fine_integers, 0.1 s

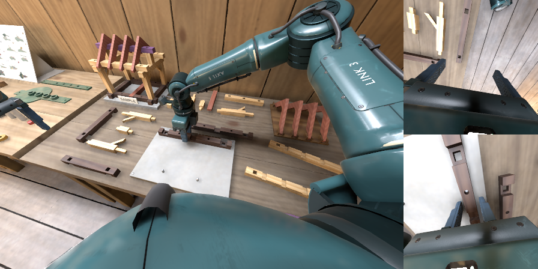R 468 -56 40, 1 0 -100, 87 -49 1, 38. L 422 361 183, 0 -1 -100, -87 50 0, 110. Base. Head -15 48. Camera 106 -20 442, 65 -17 -74, -26 -97 0
46751,-5612,4048,27077,15807,141,3823,42174,36117,18260,15775,-27160,85,11000,0,0,0,-2630,8384

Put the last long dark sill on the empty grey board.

46700,-5752,6721,27088,15811,138,3823,42140,36119,18274,15776,-27160,86,11000,-1,0,0,-2615,8368
